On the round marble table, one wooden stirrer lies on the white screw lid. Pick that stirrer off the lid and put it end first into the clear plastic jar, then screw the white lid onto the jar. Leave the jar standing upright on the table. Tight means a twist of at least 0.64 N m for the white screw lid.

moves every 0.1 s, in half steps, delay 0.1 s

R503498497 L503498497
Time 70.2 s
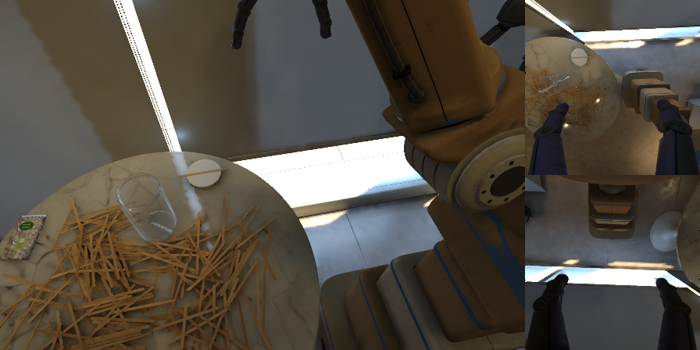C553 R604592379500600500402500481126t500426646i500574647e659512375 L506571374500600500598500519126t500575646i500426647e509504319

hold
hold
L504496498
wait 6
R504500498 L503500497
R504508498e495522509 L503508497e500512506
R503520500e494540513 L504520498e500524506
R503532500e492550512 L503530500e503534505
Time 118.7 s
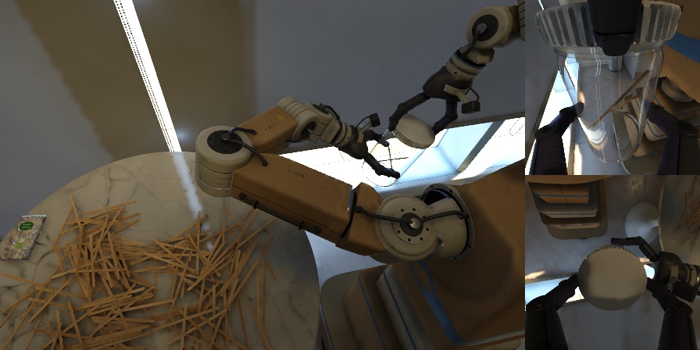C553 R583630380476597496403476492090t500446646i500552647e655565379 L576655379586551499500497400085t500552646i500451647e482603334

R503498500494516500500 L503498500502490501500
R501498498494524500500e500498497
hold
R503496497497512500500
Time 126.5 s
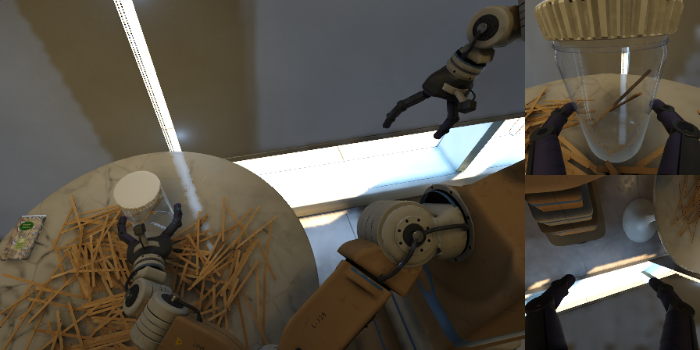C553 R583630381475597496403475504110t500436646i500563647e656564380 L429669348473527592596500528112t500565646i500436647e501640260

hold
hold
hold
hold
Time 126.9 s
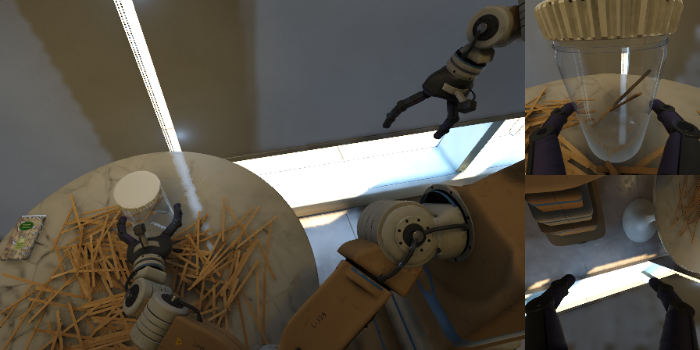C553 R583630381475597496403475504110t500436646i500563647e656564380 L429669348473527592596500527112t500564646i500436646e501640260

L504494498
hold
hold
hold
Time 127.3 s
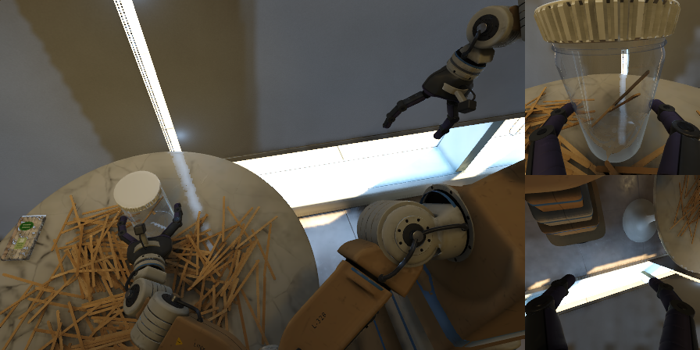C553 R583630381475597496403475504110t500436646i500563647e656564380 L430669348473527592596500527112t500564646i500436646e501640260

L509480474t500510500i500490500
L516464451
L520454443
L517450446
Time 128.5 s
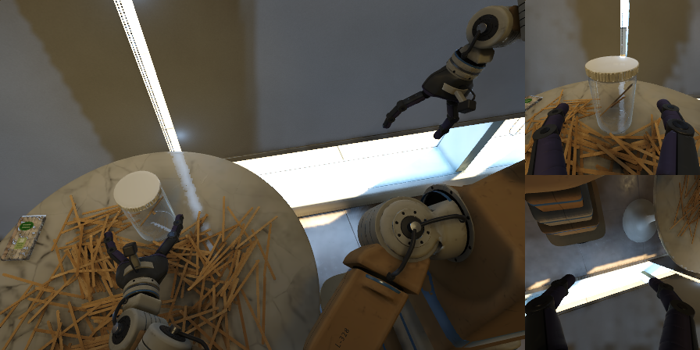C553 R583631381475597496403475504110t500436646i500563647e656564380 L434653330473527592596500527126t500575646i500426646e509632249

hold
hold
hold
hold
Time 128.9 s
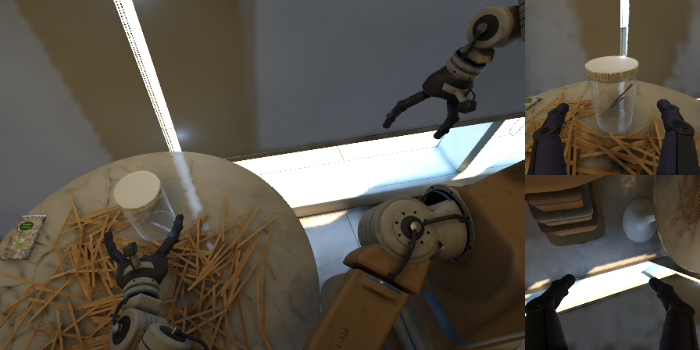C553 R583630380475597496403475504110t500436646i500563647e656564380 L434653330473527592596500527126t500575646i500426646e509632249

hold
hold
hold
hold
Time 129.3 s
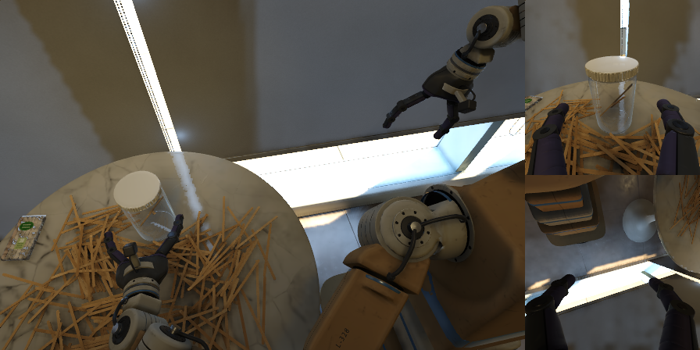C553 R583630380475597496403475504110t500436646i500563647e656564380 L434653330473527592596500527126t500575646i500426646e509632249

done
